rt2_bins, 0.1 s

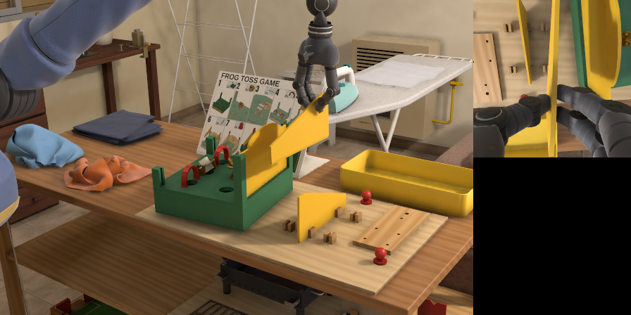R 570 -821 314, 2 5 -100, 43 90 6, 0, tips 0 -11 176, 15 11 178, -15 11 177. Base. Camera -1088 -1122 807, 89 28 -35, 29 -96 -4

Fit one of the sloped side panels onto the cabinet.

0 131 132 142 129 127 107 254 128 128 128 128 128 128 128 128 128 128 128 128
